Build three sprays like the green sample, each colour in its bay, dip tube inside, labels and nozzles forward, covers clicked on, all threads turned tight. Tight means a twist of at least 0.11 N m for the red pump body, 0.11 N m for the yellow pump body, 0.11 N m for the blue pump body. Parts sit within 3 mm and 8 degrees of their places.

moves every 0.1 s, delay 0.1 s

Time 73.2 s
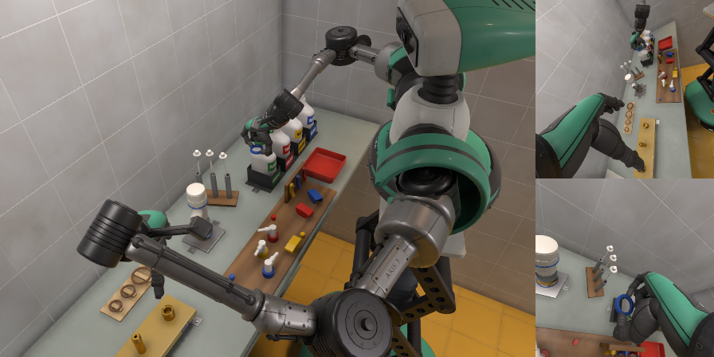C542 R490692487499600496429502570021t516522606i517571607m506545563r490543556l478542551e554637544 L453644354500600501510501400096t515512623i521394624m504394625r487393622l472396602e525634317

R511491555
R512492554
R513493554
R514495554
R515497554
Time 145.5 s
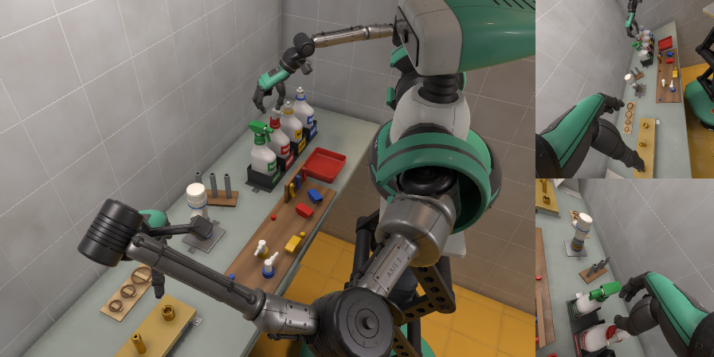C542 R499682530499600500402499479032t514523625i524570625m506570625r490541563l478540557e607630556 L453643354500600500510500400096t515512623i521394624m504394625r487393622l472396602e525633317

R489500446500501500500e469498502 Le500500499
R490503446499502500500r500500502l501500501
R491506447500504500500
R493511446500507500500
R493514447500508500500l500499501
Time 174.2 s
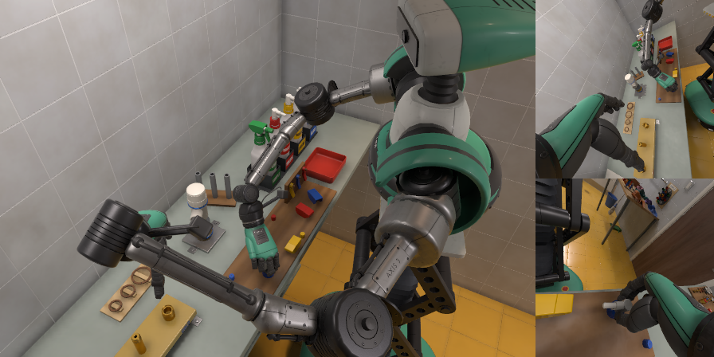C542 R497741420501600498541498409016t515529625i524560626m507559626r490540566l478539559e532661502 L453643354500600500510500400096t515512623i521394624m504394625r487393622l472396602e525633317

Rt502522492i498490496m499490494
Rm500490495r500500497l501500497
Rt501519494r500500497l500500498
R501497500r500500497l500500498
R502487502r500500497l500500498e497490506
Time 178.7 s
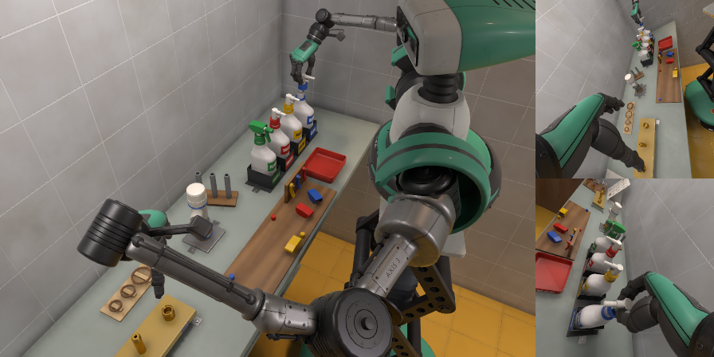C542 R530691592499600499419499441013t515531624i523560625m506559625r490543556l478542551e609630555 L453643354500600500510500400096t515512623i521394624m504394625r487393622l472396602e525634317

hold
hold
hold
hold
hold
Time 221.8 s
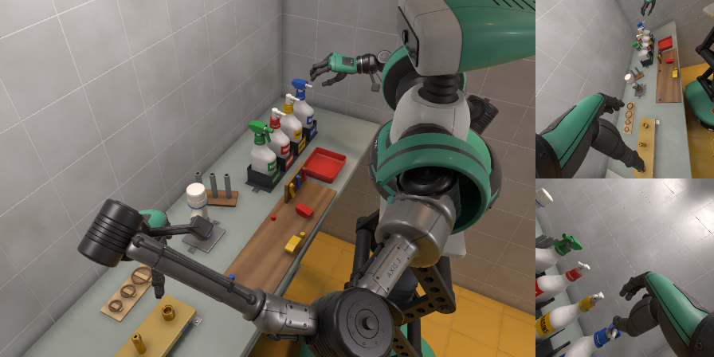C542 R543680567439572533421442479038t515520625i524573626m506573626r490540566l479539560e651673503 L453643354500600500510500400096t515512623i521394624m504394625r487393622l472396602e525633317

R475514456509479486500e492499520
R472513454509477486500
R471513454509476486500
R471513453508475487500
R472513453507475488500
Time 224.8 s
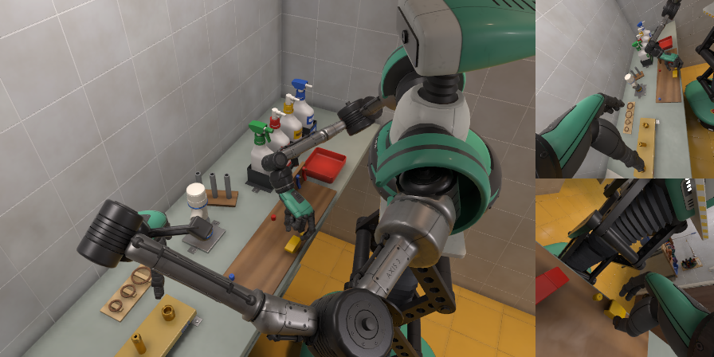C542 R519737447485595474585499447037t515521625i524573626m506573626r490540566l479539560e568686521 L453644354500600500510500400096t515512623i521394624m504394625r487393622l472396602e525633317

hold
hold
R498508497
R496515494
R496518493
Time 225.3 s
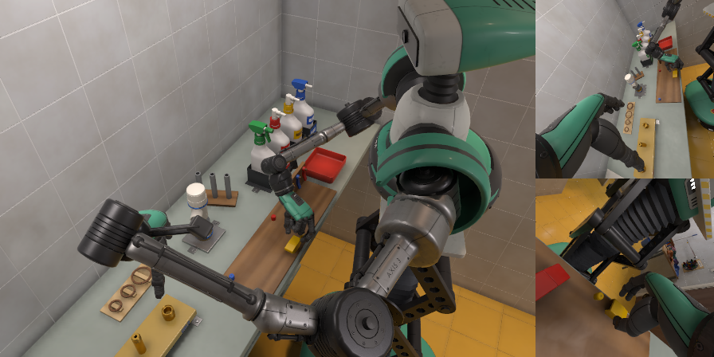C542 R518739446485595474585499447037t515521625i524573626m506573626r490540566l479539560e567686520 L453643354500600500510500400096t515512623i521394624m504394625r487393622l472396602e525633317

R497517494499501500500t500503500i500496500m500497500
R498513495t500505500i500493500m500494500
R499507498t500505500i500493500
R499503499t500505500i500493500m500494500
Rt500505500i500493500m500494500
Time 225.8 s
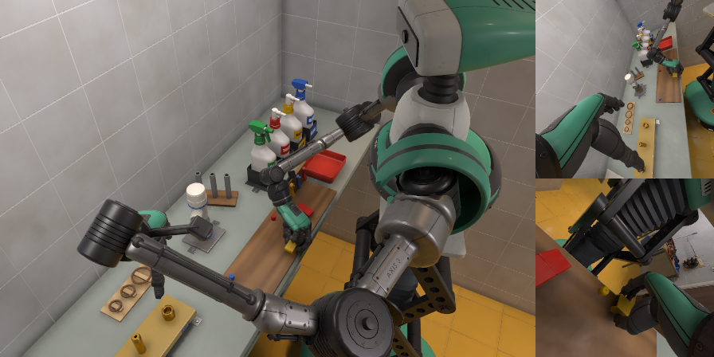C542 R517746444485595473584498446027t515525625i524566626m506567626r490540566l479539560e566688516 L453643354500600500510500400096t515512623i521394624m504394625r487393622l472396602e525633317

R500500500t500500499i499499500m500494500
Rt501509498i499495498m500497498r500500499l500500499
Rt502518495i498492497m500495497r500500497l500500497
Rt502525493i498489496m500492496l501500497
Rt502523493r500500497
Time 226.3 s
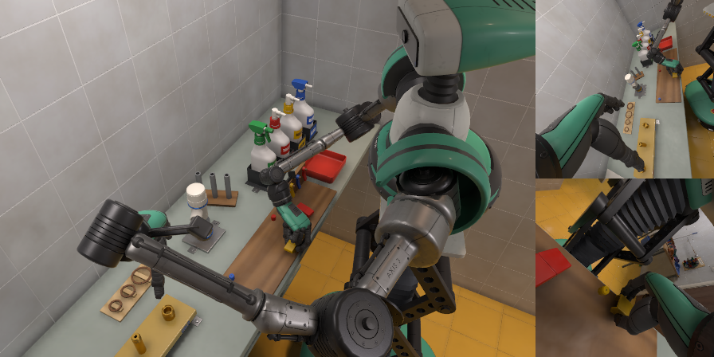C542 R517746444485595473584498446023t515526624i524564626m506565625r490540564l479539558e566688516 L453643354500600500510500400096t515512623i521394624m504394625r487393622l472396602e525633317

Ri499488496m499490496r500500497l501501497
R500498500
R502489503r500500497l500500498
R503478507r500500497l500500498
R504469514
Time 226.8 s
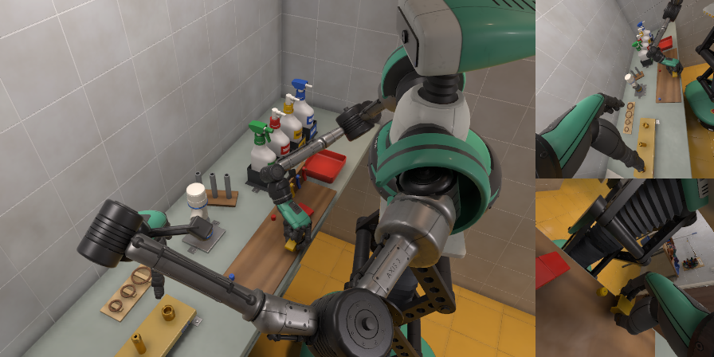C542 R517744444485595473584498446023t515527624i524564626m506565625r490540561l479540555e566688517 L453644354500600500510500400096t515512623i521394624m504394625r487393622l472396602e525633317

R503465521
R502461529r500501498l500501498
R501460536
R501461540
R500462541r500501499l500501499
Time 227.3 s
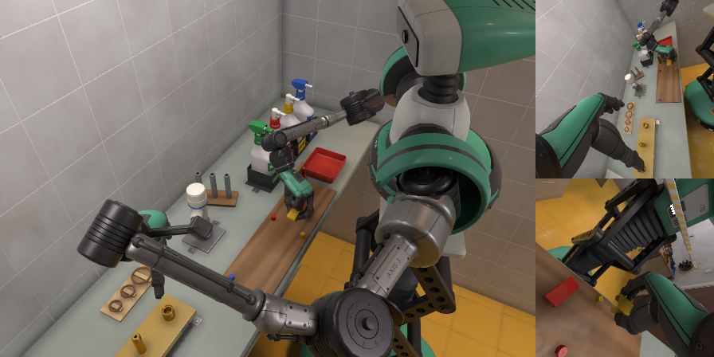C542 R518723459484595473584499446023t515527624i524564626m506565625r490540557l478541551e570681528 L453643354500600500510500400096t515512623i521394624m504394625r487393622l472396602e525633317

R499464543
R499465544501503499500
R500467545502512497500r499502499
R500469546502520495500
R499470546502525495500
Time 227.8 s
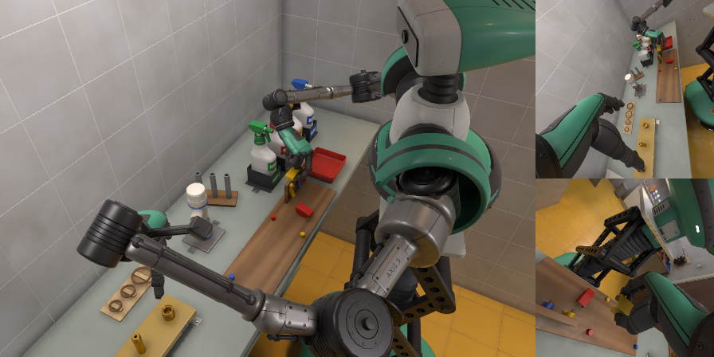C542 R518705482484596476578498437023t515527624i524564626m506565625r490542556l478541551e576671541 L453644354500600501510501400096t515512623i521394624m504394625r487393622l472396602e525633317

R499471547503526496500
R499473548503526497500
R500475549502526498500
R499478550502526499500e533459516
R499480551502526499500
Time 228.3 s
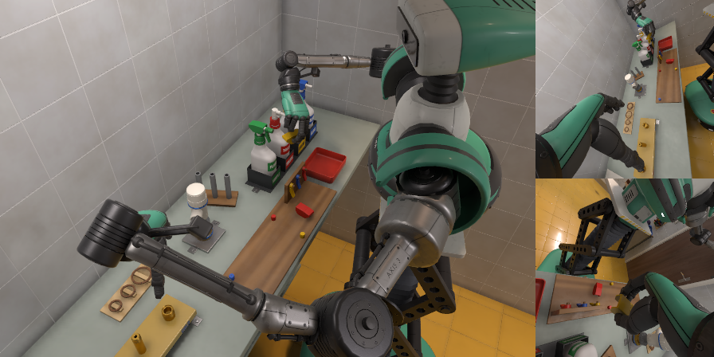C542 R518690508481597489540497408023t515527624i524564626m506565625r490543556l478542551e592655552 L453643354500600500510500400096t515512623i521394624m504394625r487393622l472396602e525633317

R499481552502526500500
R499484552502526500500
R499487553501526501500
R499489554501526502500e517440495
R499493555502526503500e514456492
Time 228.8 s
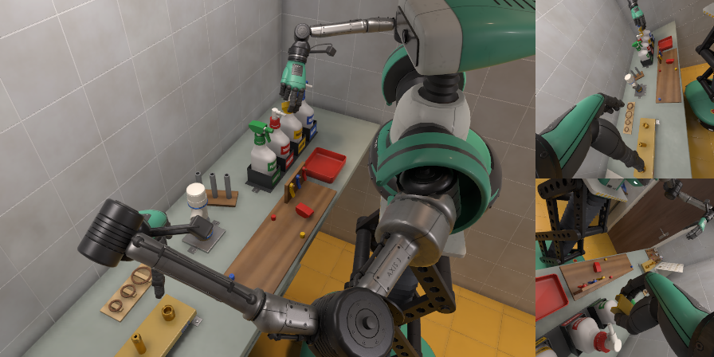C542 R518682537479598501492499400023t515527624i524564626m506565625r490543556l478542551e607626556 L453643354500600500510500400096t515512623i521394624m504394625r487393622l472396602e525633317

R499497555502526504500e511473493
R500504554501525504500e507484495
R499508551501524504500
R500515538501520504500
R500518524501515503500
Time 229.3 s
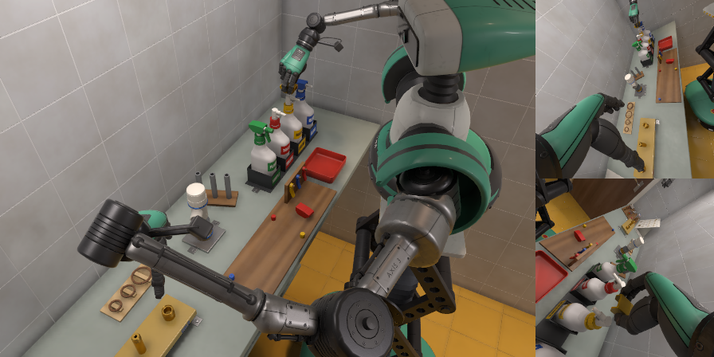C542 R517682563476596512453499412023t515527624i524564626m506565625r490543556l478542551e612612553 L453643354500600500510500400096t515512623i521394624m504394625r487393622l472396602e525633317

R500513511501508502500
hold
hold
hold
hold
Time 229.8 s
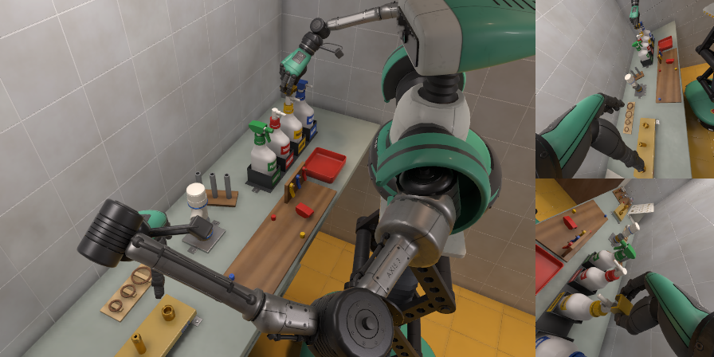C542 R517687569475595517441498420023t515527624i524564626m506565625r490543556l478542551e613612552 L453643354500600500510500400096t515512623i521394624m504394625r487393622l472396602e525633317

hold
R498500500
R497501499501499501500
R498505499
R499509500
R500511500
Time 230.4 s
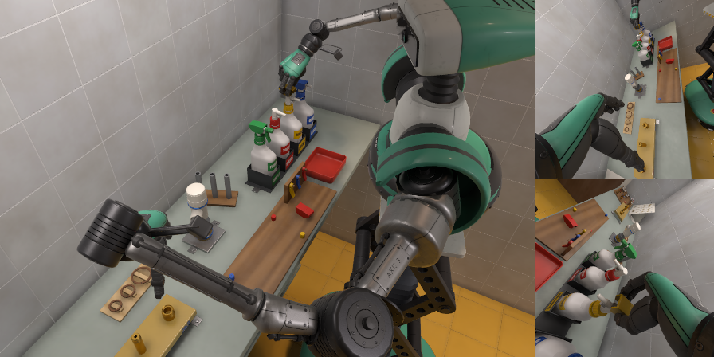C542 R516689569474595517441499419023t515527624i524564626m506565625r490543556l478542551e613613553 L453643354500600500510500400096t515512623i521394624m504394625r487393622l472396602e525633317

R500512500
R500512500
R501511500
R501506500
R500502500
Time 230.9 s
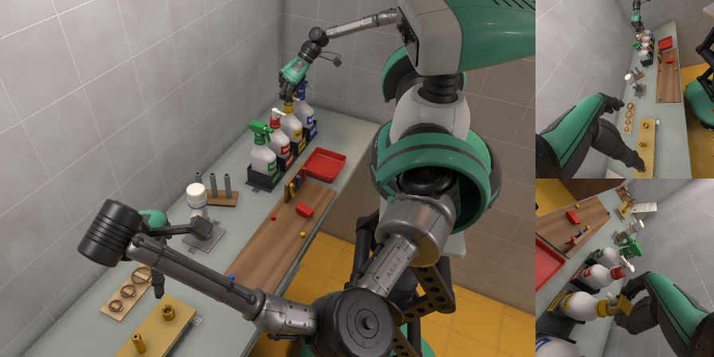C542 R516695569474595517441499419023t515527624i524564626m506565625r490543556l478542551e612617554 L453643354500600500510500400096t515512623i521394624m504394625r487393622l472396602e525633317

hold
hold
R500502500t505532488i497483494m499485494
R500503500t505538484i496480493m499482492
R500506500t506539483i496479492m499482491
R500510500
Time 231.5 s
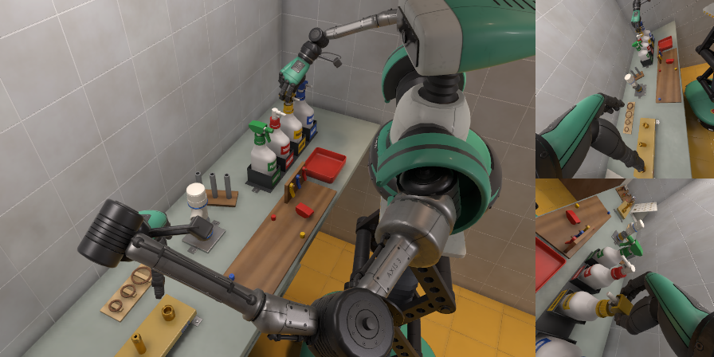C542 R516695569473595518441499419022t515527624i523564626m505564625r490543556l478542551e612617554 L453643354500600500510500400096t515512623i521394624m504394625r487393622l472396602e525633317

R500513500
R501515500
R501515501t505539483
hold
hold
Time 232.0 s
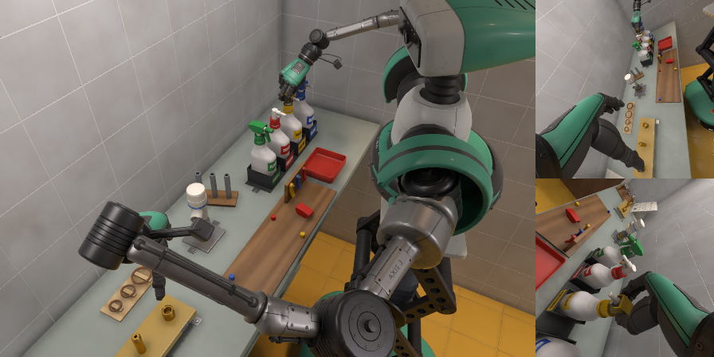C542 R516696569473594518441499419021t513527624i522563625m504564625r490543556l478542551e612618554 L454644353500600501510501400096t515512623i521394624m504394625r487393622l472396602e525633317

R500506501t506537484m501483493
R500499501t505535485i499481493m501484493
R499497501t505533487i499482494m501485494
R500496500t504532488
R500496499500497501500t504531488i497483494
R500496498500494500500m500485493
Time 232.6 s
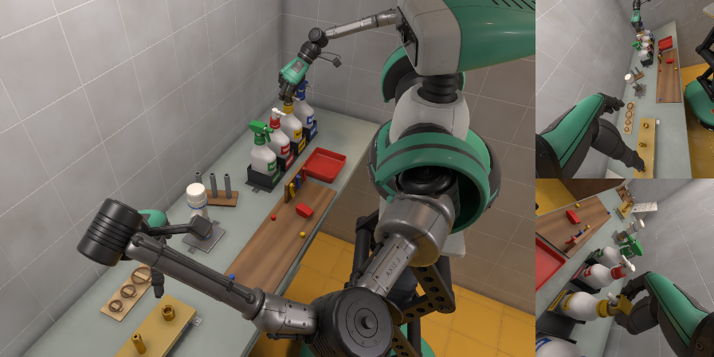C542 R516695569474595517441499419022t514527624i524563626m506564625r490543556l478542551e612617554 L453643355500600500510500400096t515512623i521394624m504394625r487393622l472396602e525633317

R500498499500492500500t503530489
R500499500500493500500i498483494m499486494
R500500501500496500500
hold
hold
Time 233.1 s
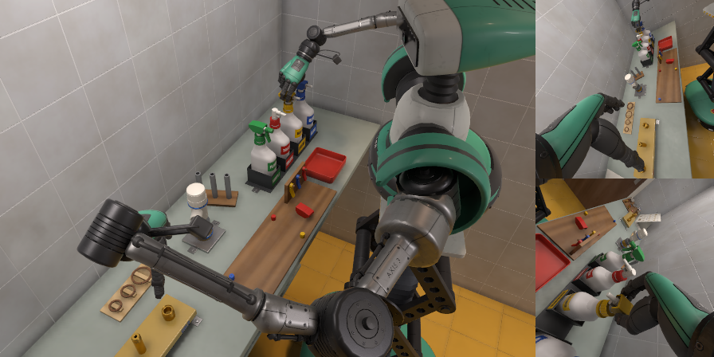C542 R516694569472595514450498413022t514527624i523564626m505564625r490543556l478542551e611620554 L453643354500600500510500400096t515512623i521394624m504394625r487393622l472396602e525633317

hold
R500499499
hold
hold
R500501500
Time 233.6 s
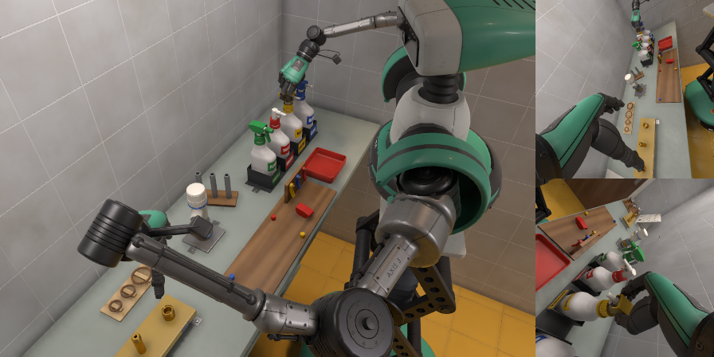C542 R516694569472595514451498413022t514527624i523564626m505564625r490543556l478542551e611620554 L453643354500600500510500400096t515512623i521394624m504394625r487393622l472396602e525633317

R500501499501501500500
R500502499
R500503499500501500500
hold
hold
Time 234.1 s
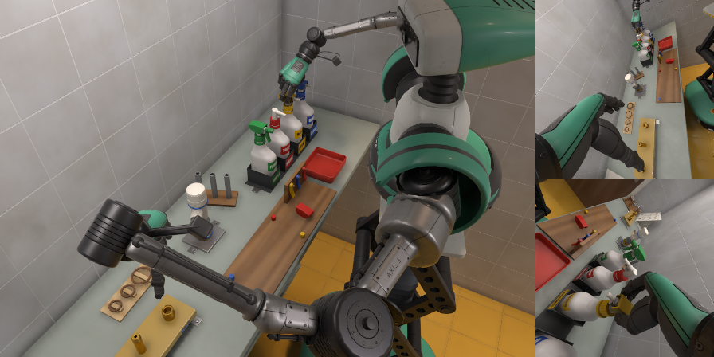C542 R516695568472595515449499414022t514527624i523564626m505564625r490543556l478542551e611620554 L453643354500600500510500400096t515512623i521394624m504394625r487393622l472396602e525633317

hold
R500501500t502515496i499492498m500493497
Rt501500500i500499500m500499500
Rt500499500i500501500m500501500
R501500500t500499500i500502500m500502500
R503491499t500499500i500503500m500503500
R505481498t500498500i500503500m500503500
R505472497t500494500i500508500m500507500r500499504l500499503e505479495
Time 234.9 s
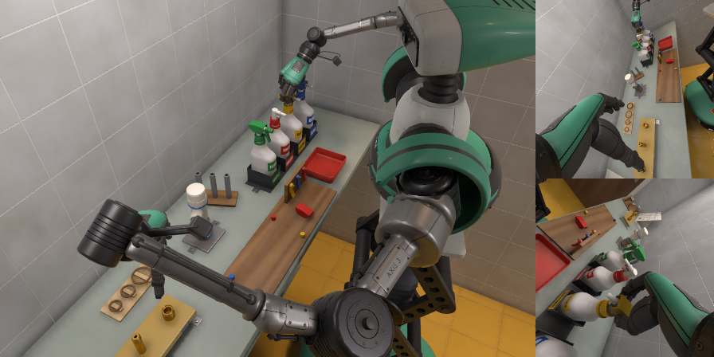C542 R517694568472595515449499414028t514524625i523566626m505567626r490543556l478542551e611619554 L453643354500600500510500400096t515512623i521394624m504394625r487393622l472396602e525633317

R504471497t501496500m501506500
R502481498t501498500i500504500r500498507l501498506
R500493500l500499504
Rr500500503l500500503
Rr500500502l500500502
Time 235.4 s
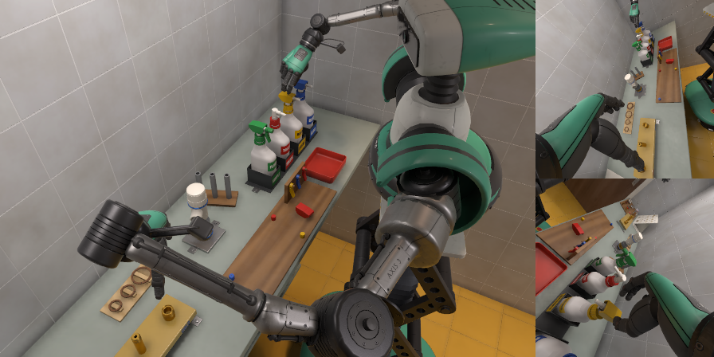C542 R518683567472595515449499414039t515520625i523573626m506573626r490540563l478539556e614611552 L453643354500600500510500400096t515512623i521394624m504394625r487393622l472396602e525633317

Rr500500502
hold
Rr500500502l501500501 B496500500
Rl501500501 B483500500
B469500500
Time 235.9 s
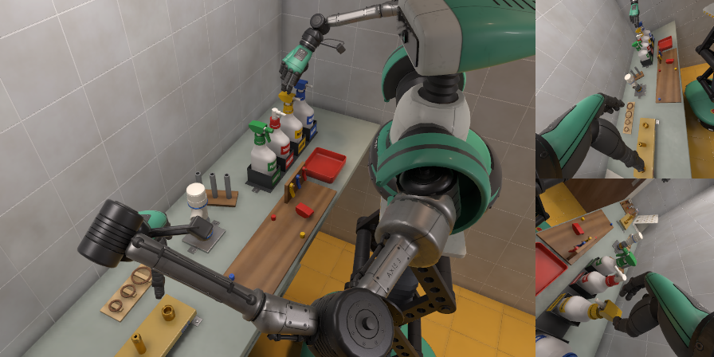C542 R518684567472595515449499414039t515520625i523573626m506574626r490541565l478539559e614612552 L453644354500600500510500400096t515512623i521394624m504394625r487393622l472396602e525633317

B462500501
B466500501
B479500500
hold
hold
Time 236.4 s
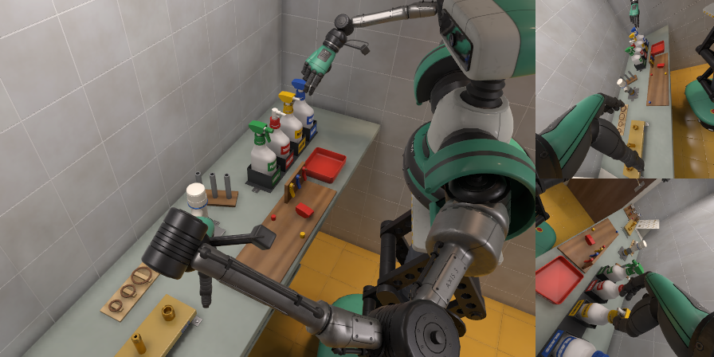C542 R537682562471594515449499414039t515520625i523573626m506574626r490541566l479539559e629612548 L473642349498600501510501400096t515512623i521394624m504394625r487393622l472396602e541633313

hold
hold
hold
hold
hold
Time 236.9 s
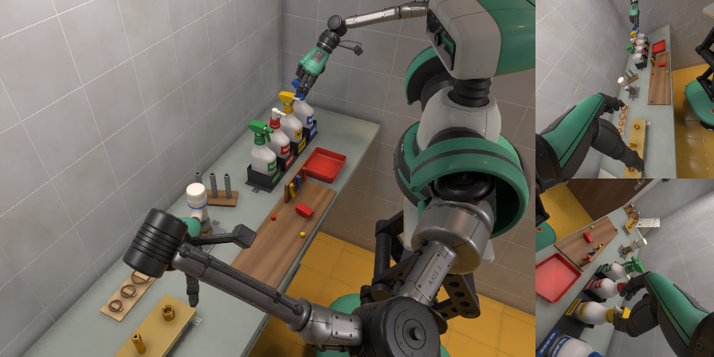C542 R533684563472595515449499414039t515520625i523573626m506574626r490541566l479539559e629612548 L468644350500600500510500400096t515512623i521394624m504394625r487393622l472396602e540633314

hold
hold
hold
R499507488499501499500t500501500m500499500
R500515474498502498500
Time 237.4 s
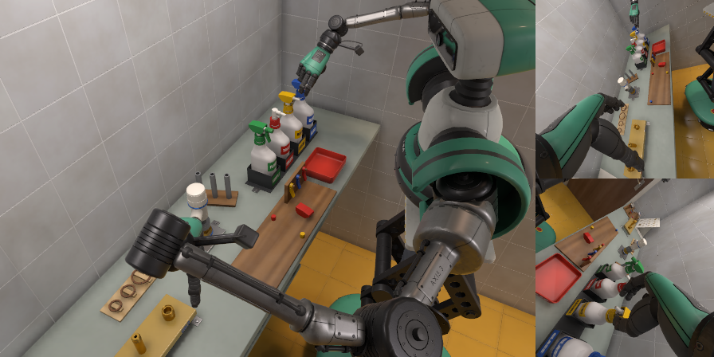C542 R533684563473595515449499414039t515520625i523573626m506573626r490541566l479539559e629612548 L468644350500600500510500400096t515512623i521394624m504394625r487393622l472396602e540633313

R498521463498502497500
R496524458497502497500
R494526456497502497500
R494527456497503496500
R495526456497503496500e489512505
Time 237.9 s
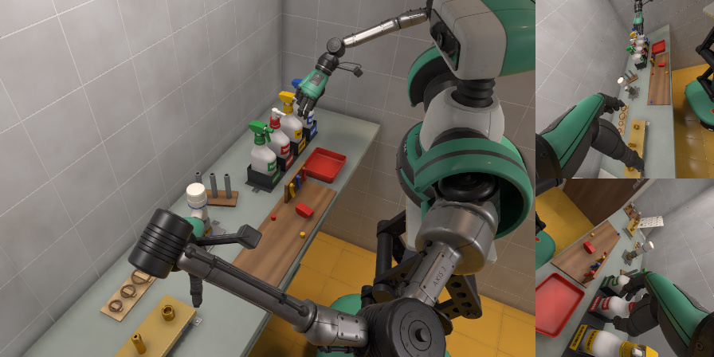C542 R531697542479597512446498416037t515521625i523573626m506573626r490541566l479539559e627614549 L469643350500600500510500400096t515512623i521394624m504394625r487393622l472396602e540633313

R496526455496502497500e488516505
R496525454496502497500e489525505
R496526453497502496500e493541505
R495524454497503496500
R495524455497503497500
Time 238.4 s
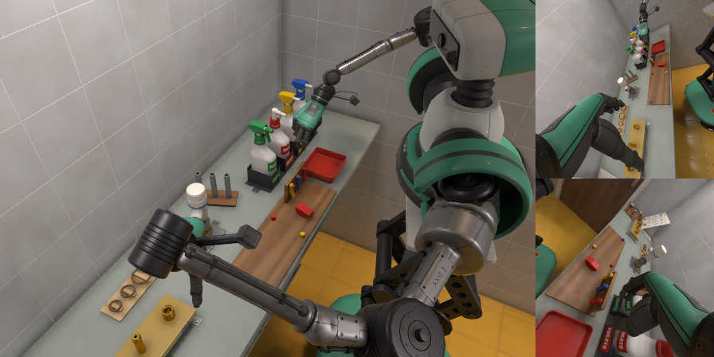C542 R529709520486599507442498418037t515521625i523573626m506573626r490541566l479539559e622626552 L469643350500600500510500400096t515512623i521394624m504394625r487393622l472396602e540633313

R495523455497503497500
R495523455498503497500
R495524454498503496500
R495524454497503496500
R495524457497503497500
